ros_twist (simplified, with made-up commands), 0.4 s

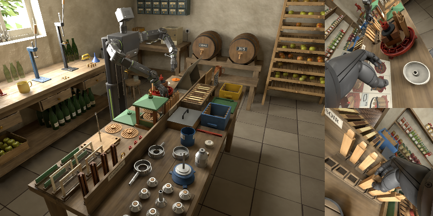R 592 -265 127, 0 0 -100, 100 1 0, 17, tips 13 24 104, 20 54 105, 5 54 105, -8 34 55, -18 33 50. L 431 243 179, 0 0 -100, -48 88 0, 47, tips 12 -9 105, 20 -68 105, 5 -69 106, -8 -34 56, -18 -33 50. Base. Camera 1334 -1715 907, -41 78 -47, 89 46 -2

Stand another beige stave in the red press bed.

right_twist: {linear: {x: 0.000, y: 0.000, z: -0.005}, angular: {x: 0.00, y: 0.00, z: 0.00}}
right_gripper: {position: 0.000}
right_thumb: {thumb_x: 0.001, thumb_y: 0.016, thumb_z: -0.005}
right_index: {index_x: -0.001, index_y: -0.006, index_z: -0.003}
right_middle: {middle_x: 0.000, middle_y: -0.008, middle_z: -0.004}
right_ring: {ring_x: 0.000, ring_y: 0.000, ring_z: 0.000}
right_little: {little_x: 0.000, little_y: 0.000, little_z: 0.000}
left_twist: {linear: {x: 0.000, y: 0.000, z: 0.000}, angular: {x: 0.00, y: 0.00, z: 0.00}}
left_gripper: {position: 0.047}
left_thumb: {thumb_x: 0.000, thumb_y: 0.000, thumb_z: 0.000}
left_index: {index_x: 0.000, index_y: 0.000, index_z: 0.000}
left_middle: {middle_x: 0.000, middle_y: 0.000, middle_z: 0.000}
left_ring: {ring_x: 0.000, ring_y: 0.000, ring_z: 0.000}
left_little: {little_x: 0.000, little_y: 0.000, little_z: 0.000}
cmd_vel: {linear: {x: 0.000, y: 0.000}, angular: {z: 0.000}}
